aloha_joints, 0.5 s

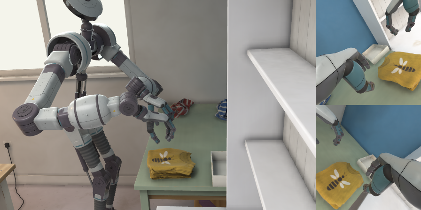R joints 11 66 1 110 78 -54 -18, 596 -452 1010, 14 5 -99, 83 54 14, 30, tips 21 33 153, 30 84 155, 6 83 155. L joints 53 11 -72 118 -3 -96 64, 532 -201 981, 24 -5 -97, -95 19 -24, 52, tips 21 -22 153, 30 -94 155, 6 -94 154. Torso joints 549. Base. Camera 970 -1756 1685, -27 90 -35, 96 26 -7
[0.921, 0.186, -1.261, 2.051, -0.049, -1.678, 1.124, 0.43, 0.021, -0.022, 0.153, 0.030, -0.094, 0.155, 0.006, -0.094, 0.154, 0.185, 1.154, 0.009, 1.922, 1.366, -0.942, -0.319, 0.25, 0.021, 0.033, 0.153, 0.030, 0.084, 0.155, 0.006, 0.083, 0.155, 0.549, 0.000, 0.000, 0.000]

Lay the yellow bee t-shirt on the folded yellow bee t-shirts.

[0.914, 0.373, -1.306, 2.067, -0.019, -1.234, 1.023, 0.44, 0.021, -0.022, 0.153, 0.030, -0.094, 0.155, 0.006, -0.095, 0.154, 0.187, 1.154, 0.007, 1.922, 1.365, -0.943, -0.319, 0.25, 0.021, 0.032, 0.154, 0.030, 0.084, 0.155, 0.006, 0.084, 0.155, 0.549, 0.000, 0.000, 0.000]
